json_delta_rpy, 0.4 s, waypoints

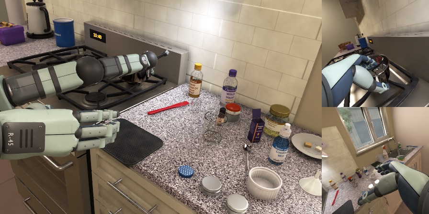R 450 -71 375, 13 93 -35, 99 -12 3, 81, tips 13 -10 103, 18 89 104, 3 90 105, -11 90 102. L 461 782 107, 25 59 -76, 74 -62 -24, 60, tips 13 -3 105, 18 -75 105, 3 -76 105, -10 -76 102. Camera 572 -395 581, -3 87 -49, 100 7 7

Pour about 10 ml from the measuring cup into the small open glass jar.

{"right": {"position": {"x": 0.0, "y": -0.1, "z": 0.0}, "rotation": {"roll": 0.0, "pitch": -0.1, "yaw": 0.0}}, "left": {"position": {"x": 0.0, "y": -0.4, "z": -2.4}, "rotation": {"roll": 0.0, "pitch": 0.0, "yaw": -0.2}, "grip": 0.68, "thumb": {"thumb_x": 0.0, "thumb_y": -3.0, "thumb_z": 0.0}, "index": {"index_x": 0.0, "index_y": 4.0, "index_z": 0.0}, "middle": {"middle_x": 0.0, "middle_y": 5.0, "middle_z": 0.0}, "ring": {"ring_x": 0.0, "ring_y": 5.0, "ring_z": 0.0}}}
